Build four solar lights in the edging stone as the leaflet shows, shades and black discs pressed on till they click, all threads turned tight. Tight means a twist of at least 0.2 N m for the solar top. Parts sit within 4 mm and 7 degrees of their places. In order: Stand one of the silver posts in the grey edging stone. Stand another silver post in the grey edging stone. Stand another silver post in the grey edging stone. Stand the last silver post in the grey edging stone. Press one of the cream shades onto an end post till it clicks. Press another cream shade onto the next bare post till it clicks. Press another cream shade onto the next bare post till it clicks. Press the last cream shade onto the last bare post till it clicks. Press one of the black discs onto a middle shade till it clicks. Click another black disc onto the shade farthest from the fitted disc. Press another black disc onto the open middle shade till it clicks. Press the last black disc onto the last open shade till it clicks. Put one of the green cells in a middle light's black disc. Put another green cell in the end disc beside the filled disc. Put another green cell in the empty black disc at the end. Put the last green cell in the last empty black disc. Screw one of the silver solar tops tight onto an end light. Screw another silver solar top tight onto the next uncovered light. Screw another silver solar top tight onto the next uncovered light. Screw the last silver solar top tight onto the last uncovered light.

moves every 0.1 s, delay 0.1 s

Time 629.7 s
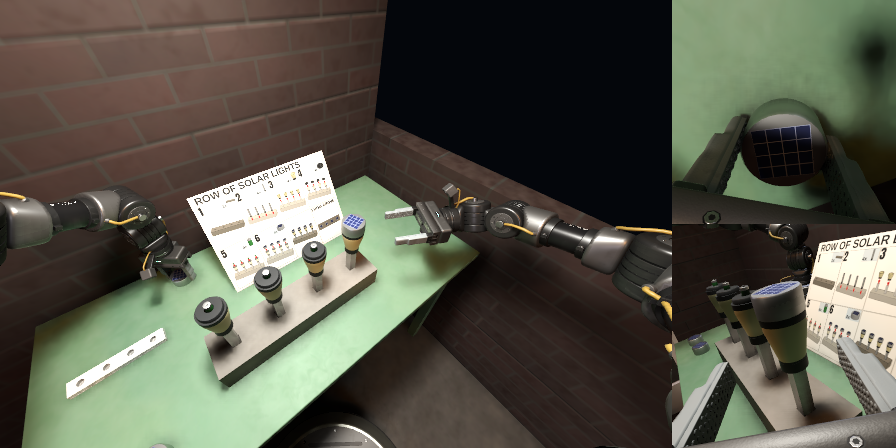C544 R533614355401507487487500599080e628583301 L381664353500600500400500503058e369561302

L515455493499491500500
L524452490499489500500e494470493
L531455488498489500500e497471495
L537458487498488500500e502475499
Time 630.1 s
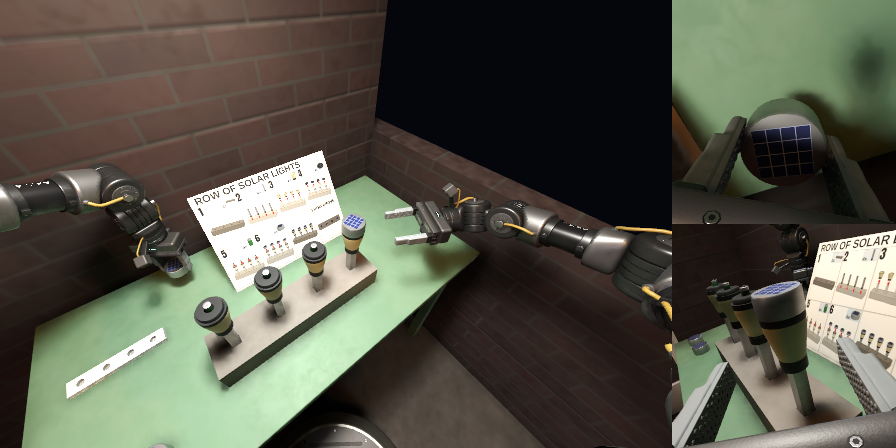C544 R533614355401507487487500599080e627583301 L389645349500600499401500489058e367550299

L542462487498488500500e505479502
L545465487499488500500e511475506
L546467488499488500500e516471509
L548469488499488500500e520472511
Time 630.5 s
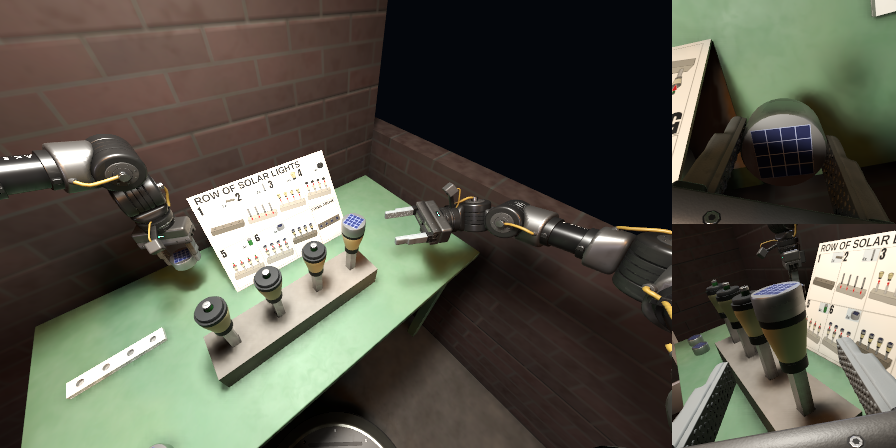C544 R533614355401507487487500599080e628583301 L406631344500600499404500473058e370540301

L551471489498488500500e523471512
L551474489498488500500e526473513
L552474490499488500500e530474514
L553475491500488500500e533472513
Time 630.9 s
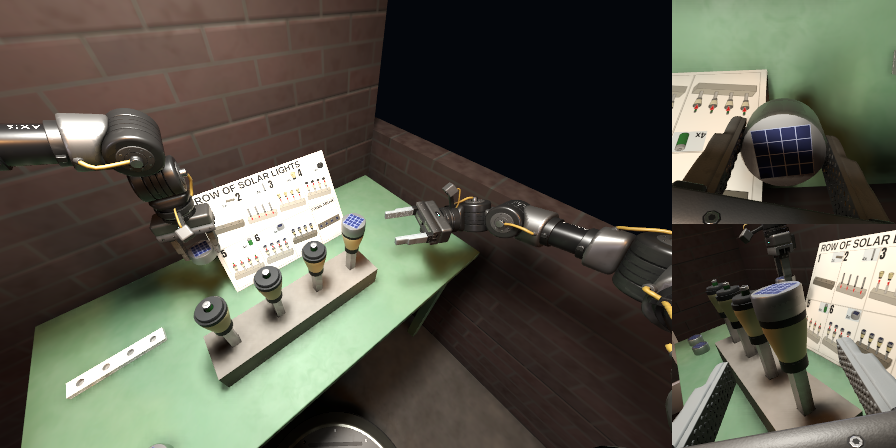C544 R533613355401507487487500599080e628583301 L423621340500600497409499459058e381530306

L553477492500488500500e536474513
L553478492500488500500e537478513
L554480493500488500500e538483513
L555480494500488500500e540485512
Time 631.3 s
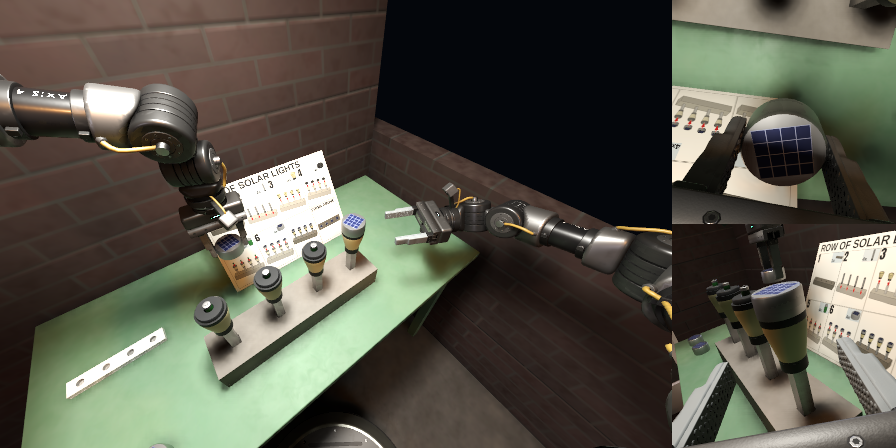C544 R533614355401507487487500599080e627583301 L446610337500600498418499443058e395521311

L555482495500488500500e542487511
L555483495500488500500e546482508
L555485496501488500500e549479504
L556487497501488500500e550483503
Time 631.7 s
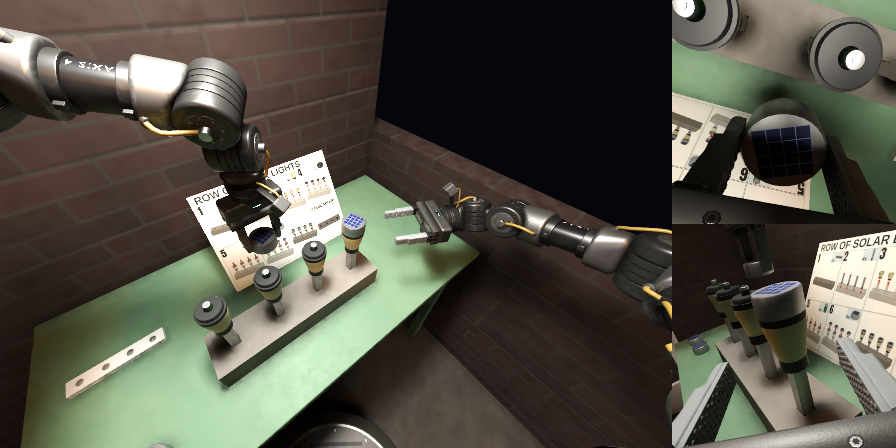C544 R533613355401507487487500599080e628583301 L468603335500600498428499430058e414514315

L553491498501489500500e547492504
L543498499501491499500e537498504
L530504500501491499500e526503504
L515505500501479500500
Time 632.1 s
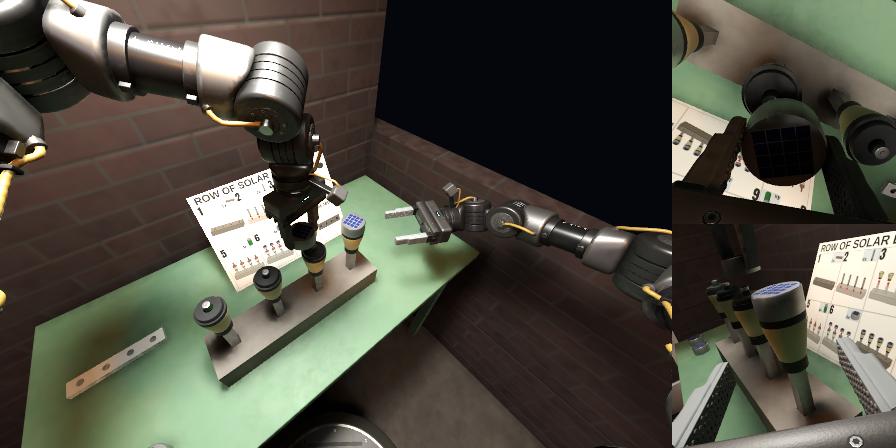C544 R533614355401507487487500599080e627583301 L486601334500600500439500421058e429513316

L504502500501465500500
L500501499500456500500e500499500
L499501500500454499500e500496498
L500501500500453500500
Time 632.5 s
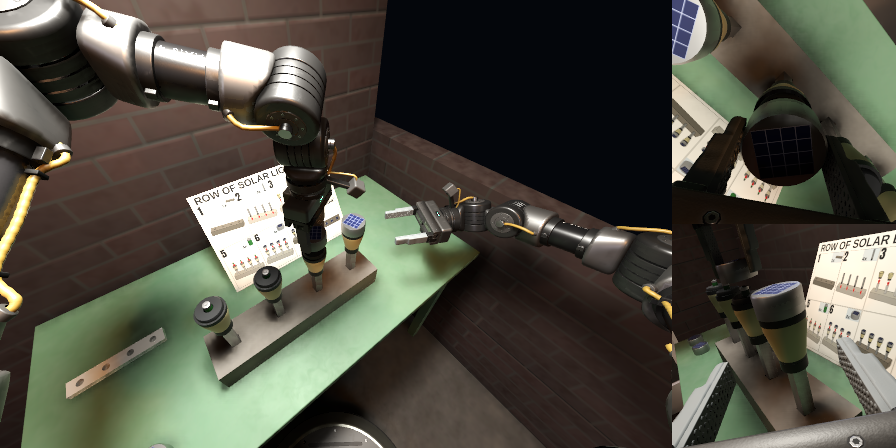C544 R533614355401507487487500599080e628583301 L488601335500600500488500401058e431513317

L500501500500457500500
L500501500500471500500
hold
L499501499500498500500
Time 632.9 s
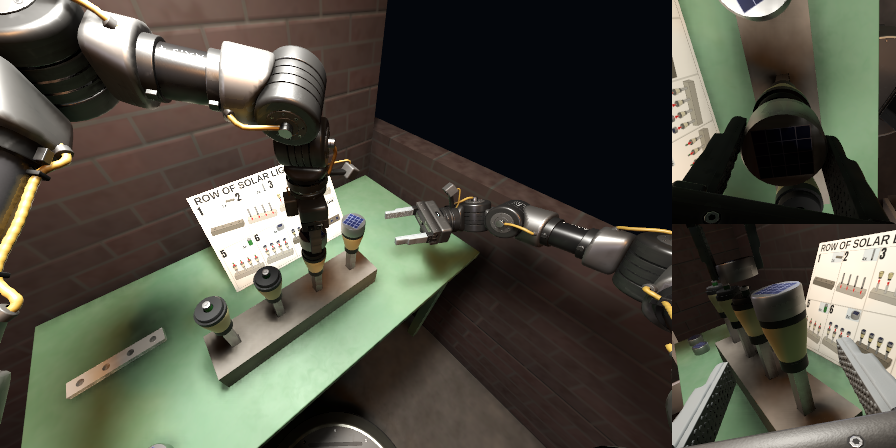C544 R533614355401507487487500599080e628583301 L487601335500600500529500404058e430515317

hold
hold
L500502500
L499505501
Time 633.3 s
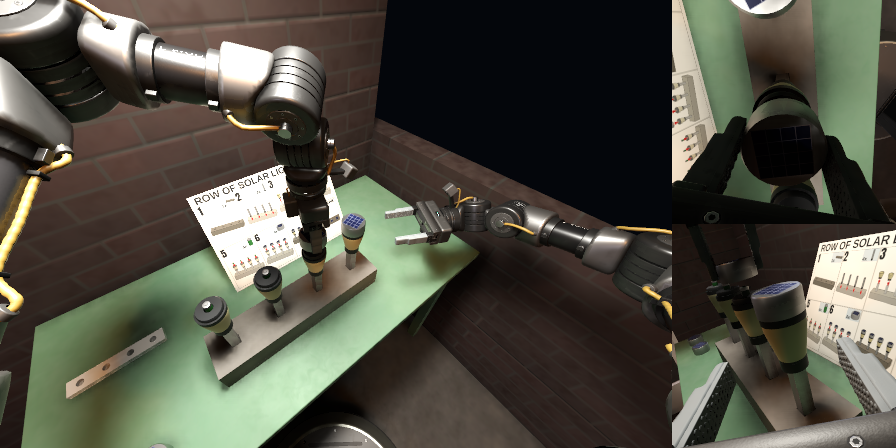C544 R533613355401507487487500599080e627583301 L487602334500600500529500404058e430515318

L499507500
L500507500500499500500
L500507500
L500507500
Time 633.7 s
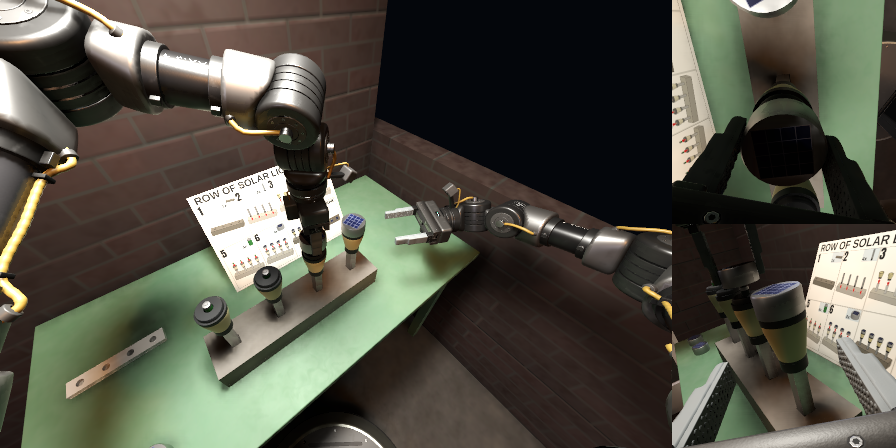C544 R533613355401507487487500599080e627583301 L487604335500600500530500405058e430517319

L499507500
L499507500
L499507500
L500507500
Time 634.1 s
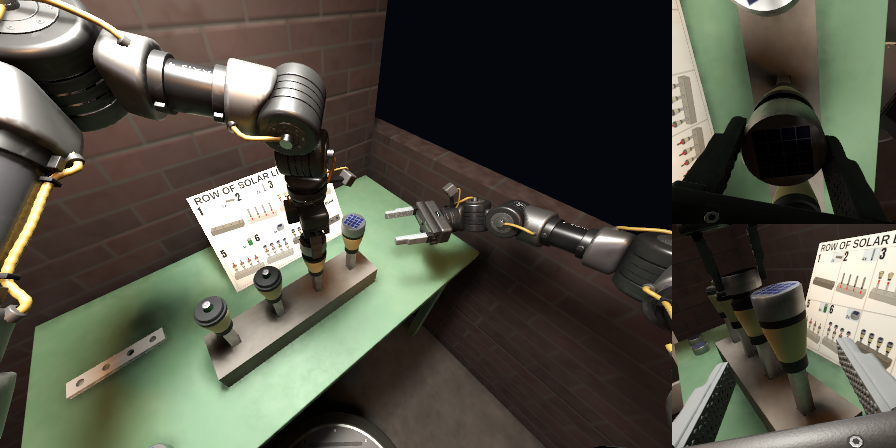C544 R533613355401507487487500599080e627583301 L487606335500600500530500405058e430519319

L500507500
L500507500
L500507500
L500507500
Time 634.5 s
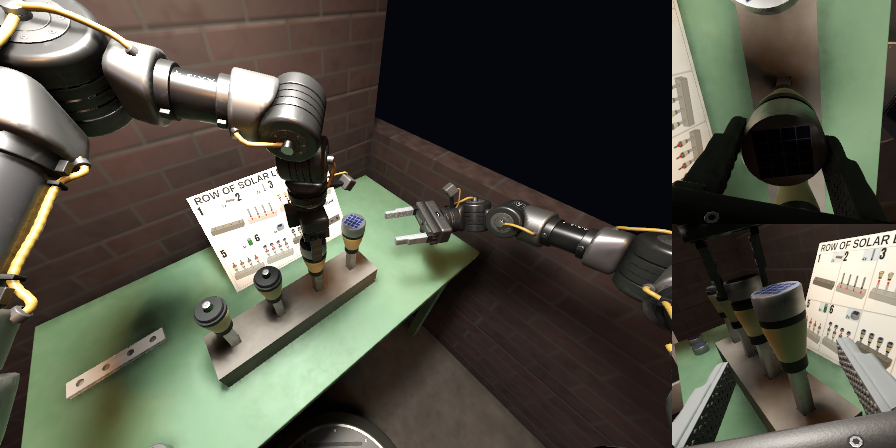C544 R533614355401507487487500599080e627583301 L487609335500600500530500405058e430520320

hold
L500501500
hold
hold
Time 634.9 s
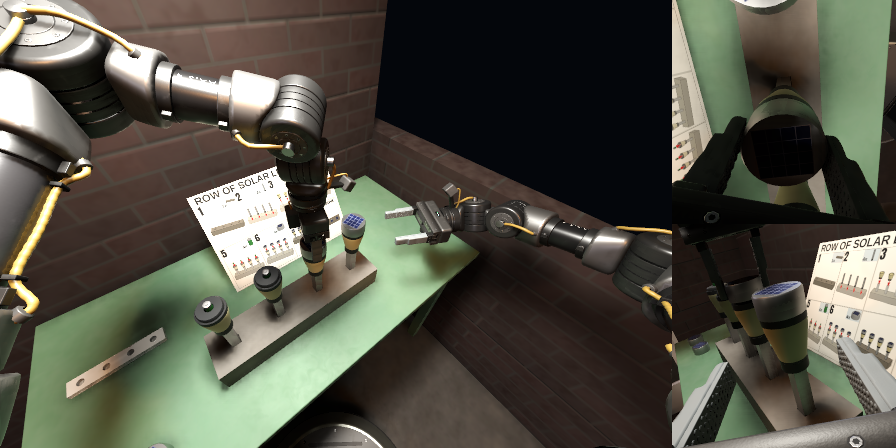C544 R533614355401507487487500599080e627583301 L487609335500600500530500405058e430520320

hold
hold
hold
L500501500500523500500
L500501500500546500500
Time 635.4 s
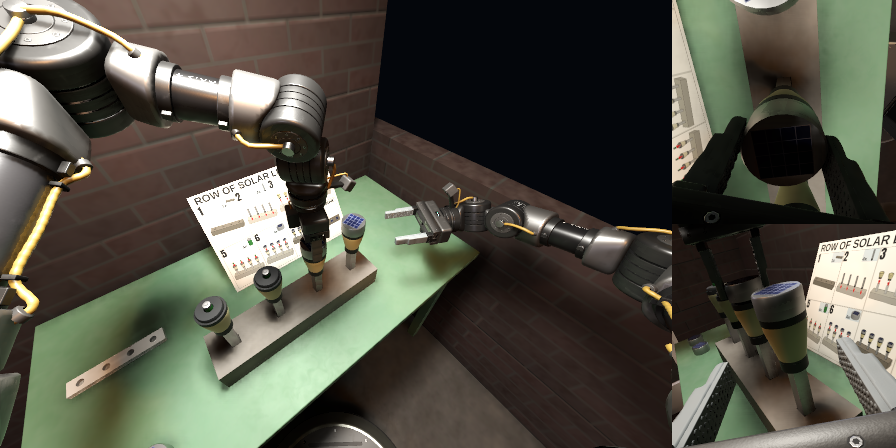C544 R533613355401507487487500599080e627583301 L487609335500600500512500401058e431520320

L500501500500559500500
L500501500500560500500e503488495
L500501500500560500500
L500501500500559500500
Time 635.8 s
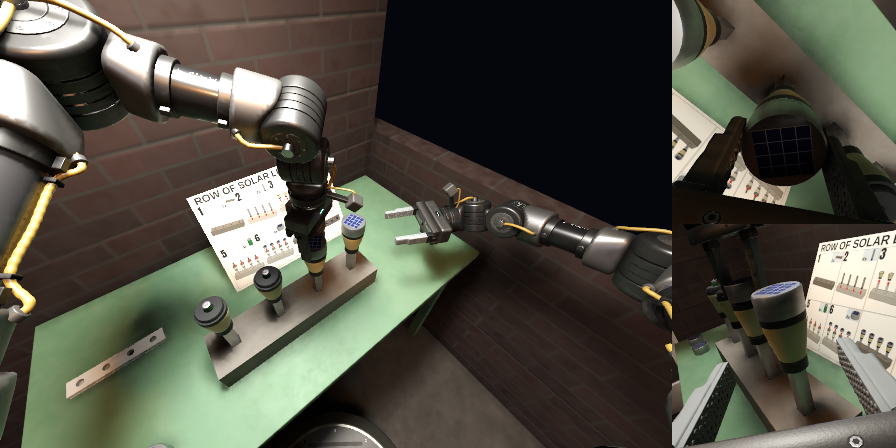C544 R533614355401507487487500599080e627583301 L487609335500600500444500417058e432517318

L500501500500560500500e504488494
L499501500500560500500
L499501500500559500500
L500501500500559500500e505489494
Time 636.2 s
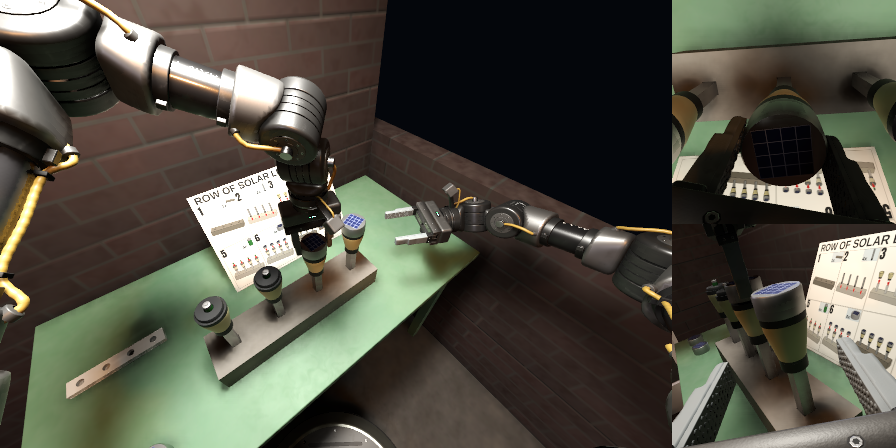C544 R533614355401507487487500599080e627583301 L487609335500600500400500495058e433513317

L500501500500560500500
L500501500500560500500
L499501500500560500500e507488493
L499501500500561500500
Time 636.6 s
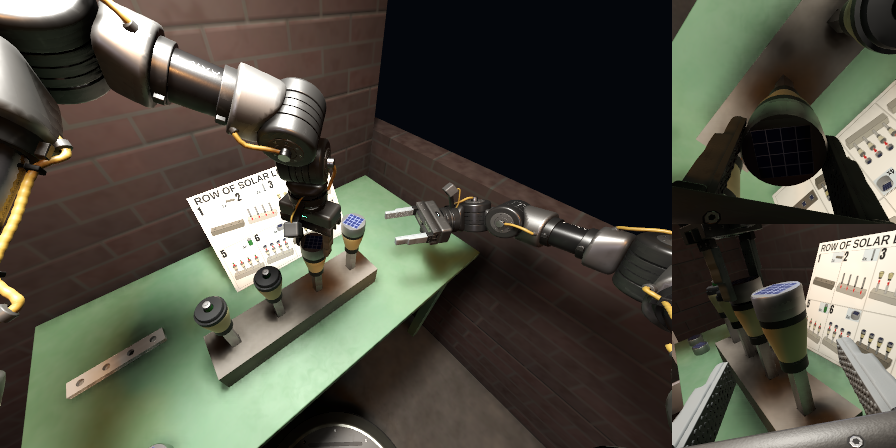C544 R533614355401507487487500599080e627583301 L487609335500600500422500562058e436509314

L499501500500560500500
L500501500500560500500
L500501500500560500500e510488491
L500501500501560500500
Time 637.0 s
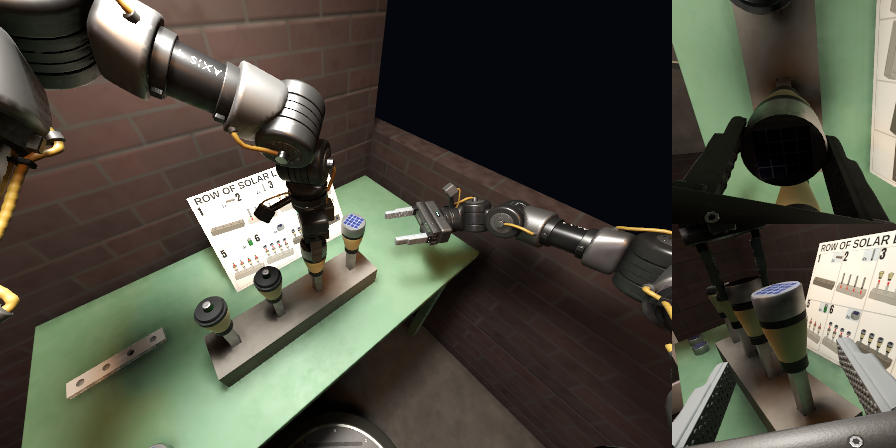C544 R533614355401507487487500599080e628583301 L487609335500600500503500600058e439505311

L500501500501560500500e503496497
L500501500500560500500
L499501501500559500500e499502501
L499501500500560500500
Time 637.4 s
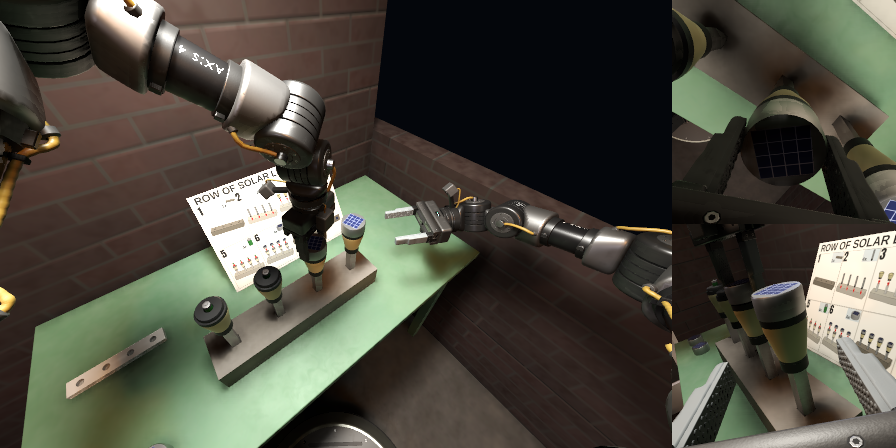C544 R533613355401507487487500599080e627583301 L487609335500600500575500566058e440503310

L500501500501560500500
L500501500501556500500
L500501500501537500500
hold
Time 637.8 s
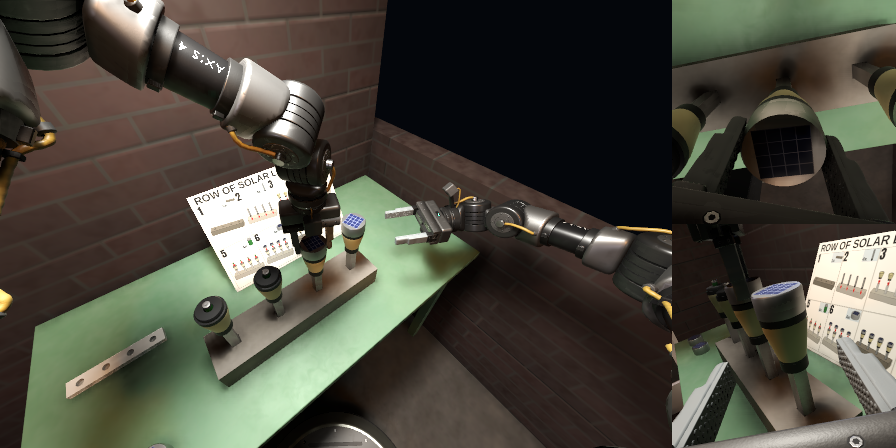C544 R533613355401507487487500599080e627583301 L487609335500600500599500511058e442501309

L500501501500503500500
hold
L500501500
L500501500501500500500
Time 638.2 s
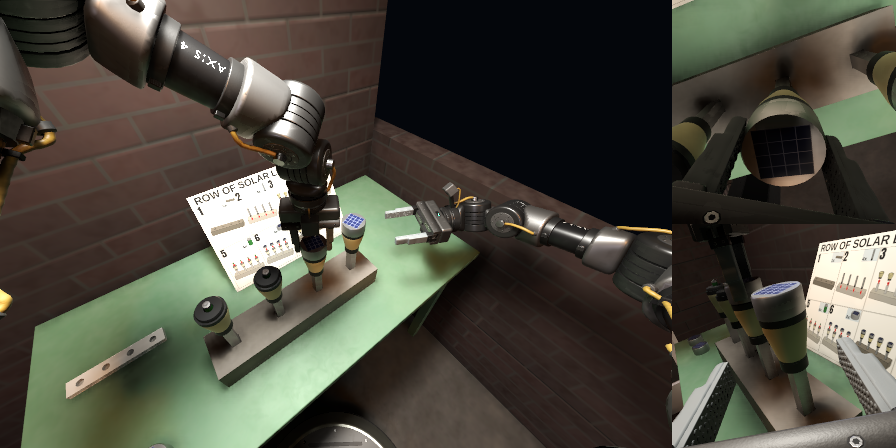C544 R533613355401507487487500599080e627583301 L487609335500600500600500508058e442501309

L500501500501500500512
L500501500500500500500
hold
hold
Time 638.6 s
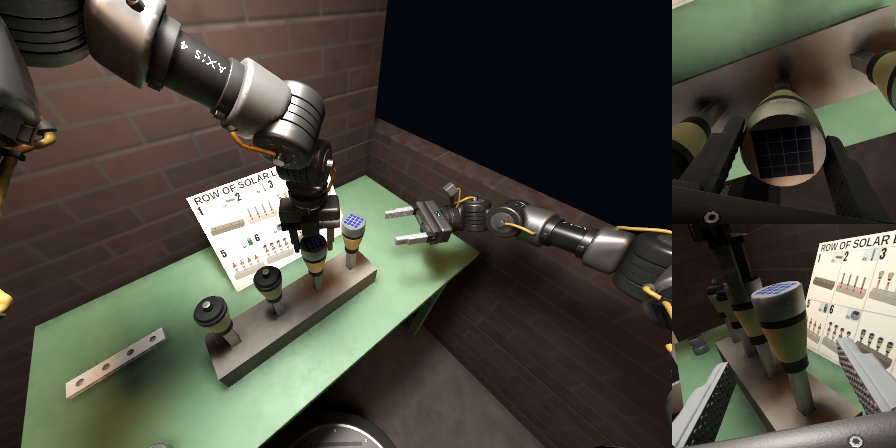C544 R533613355401507487487500599080e628583301 L487609335500600500600500508070e442501309

hold
hold
L500501500500488500500
L500501500500466500500
L499501500500448500500
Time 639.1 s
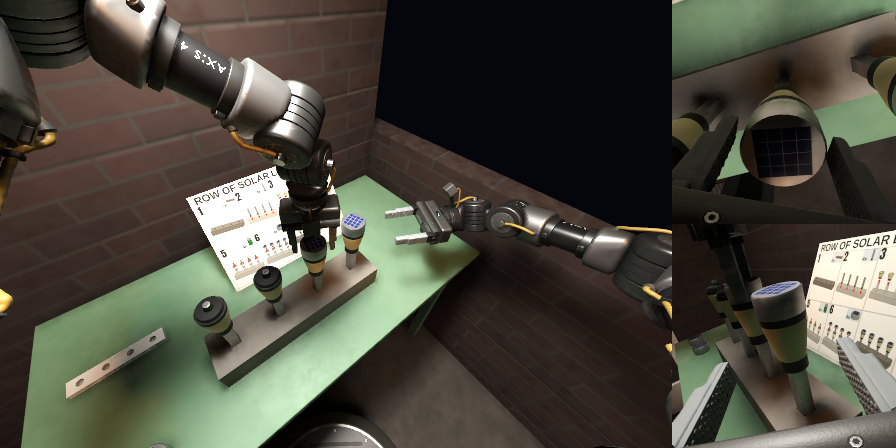C544 R533613355401507487487500599080e627583301 L487609335500600500593500536070e441502310

L499501500500441500500
L500501500500440500500
L500501500500439500500
L500501499500440500500e494508506
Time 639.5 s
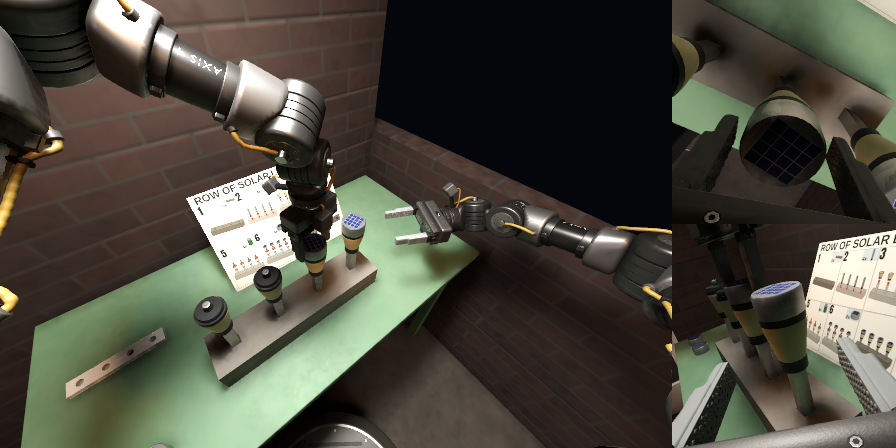C544 R533613355401507487487500599080e628583301 L487609335500600500547500588070e437507313

L500501500500440500500
L500501499500441500500
L500502500500440500500
L500502500500439501500e495509505
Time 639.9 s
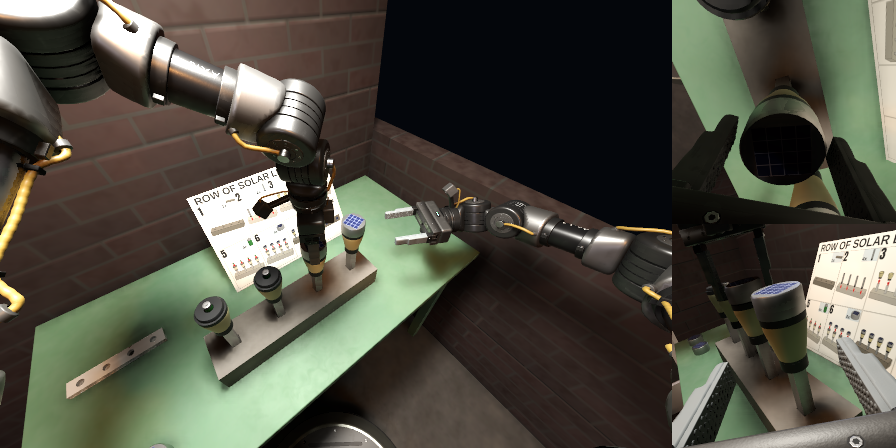C544 R533614355401507487487500599080e627583301 L487610335500600500457500590070e435511316

L500501500500439501500
L500501499500440500500
L500501500500440500500
L500501500500440500500e496508504
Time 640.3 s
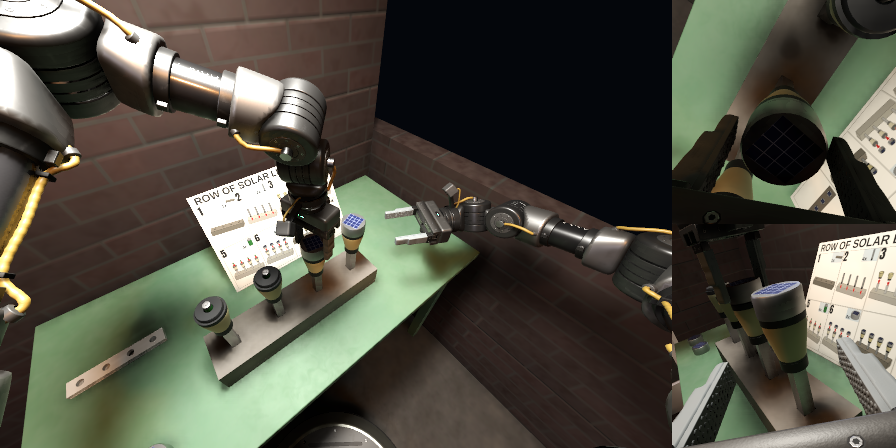C544 R533614355401507487487500599080e627583301 L487610335500600499408500539070e432515318

L500501500500441500500
L500501500500441500500
L500501499500441500500
L499501500500440501500e498508503
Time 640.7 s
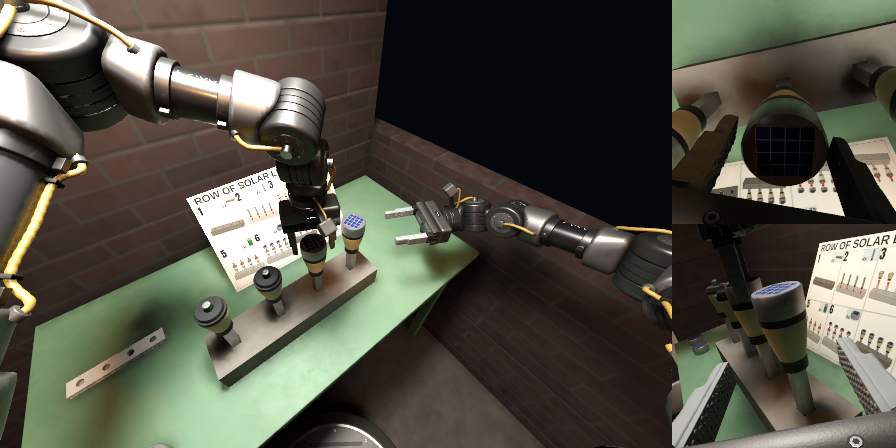C544 R533614355401507487487500599080e627583301 L487609335501600500408501460070e431519320

L499501500500439501500
L500501500500440500500e501498499
L501501499500441500500
L500501499500441500500e500500500
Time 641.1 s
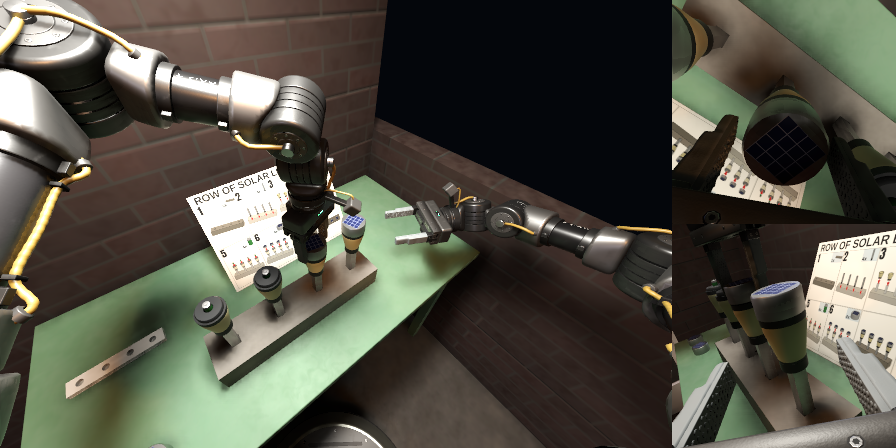C544 R533613355401507487487500599080e627583301 L487609335500600500469500405070e430520320

L500501500500440500500e501498499
L500501500500452500493
L500501500500472500500
L500501500500489500493
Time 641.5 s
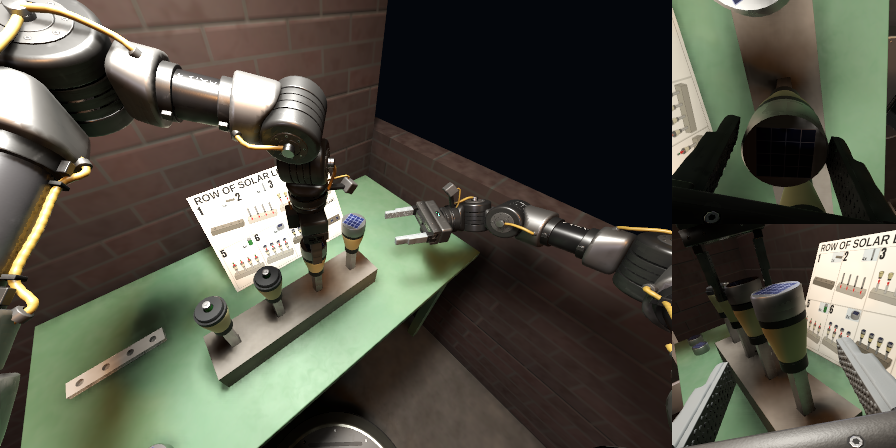C544 R533613355401507487487500599080e627583301 L487609335500600500533500406061e431520320

L500501500500497500493
L500501499500500500493
hold
hold
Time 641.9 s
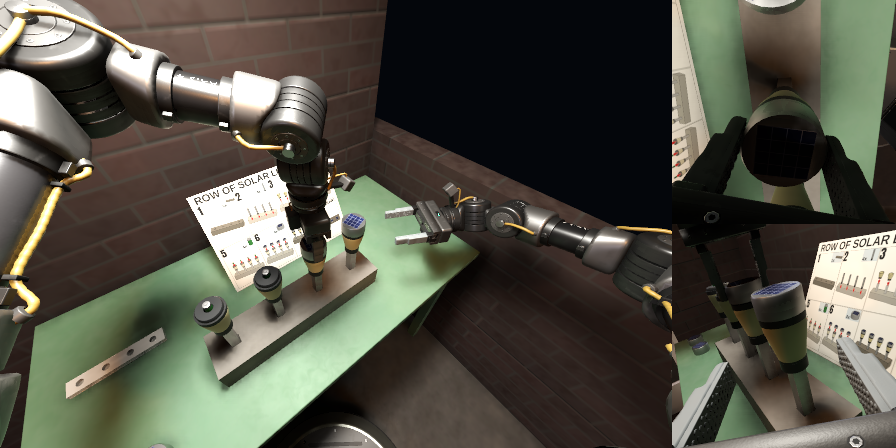C544 R533613355401507487487500599080e627583301 L487609335500600501534501406058e431521320

L500501500500500500493
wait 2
L500501500500522500500e501493497
L500501500500545500500
L499501500500558500500
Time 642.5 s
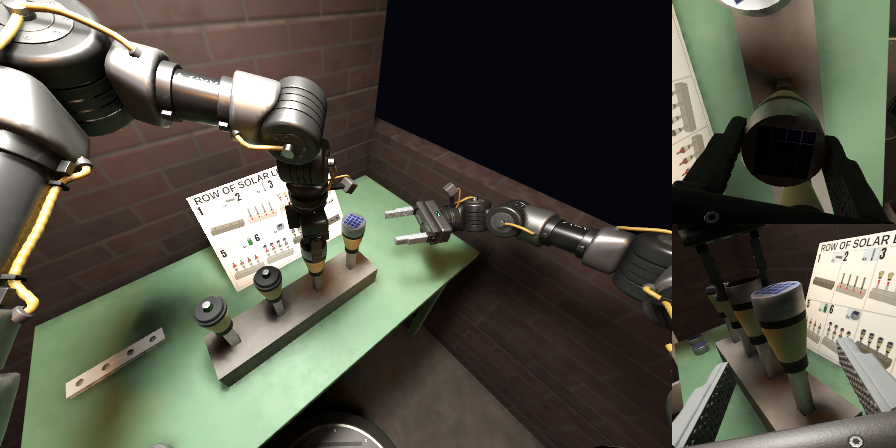C544 R533613355401507487487500599080e628583301 L487609335500600500506500400058e431519319

L499501500500559500500e504488495
L499501500500560500500
L500501500500560500500
L500501500500560501500
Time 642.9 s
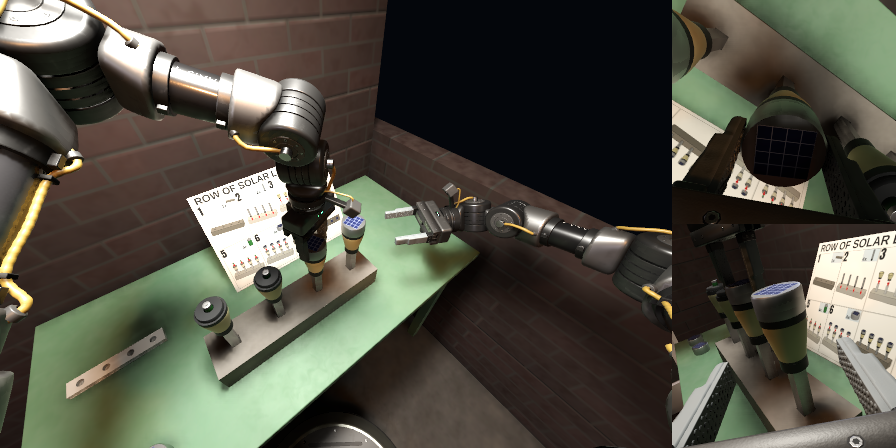C544 R533614355401507487487500599080e627583301 L487610335501600500432500427058e432515318

L499501500500559501500e507487493
L499501500500559500500
L499501500500560500500
L500501500500559501500
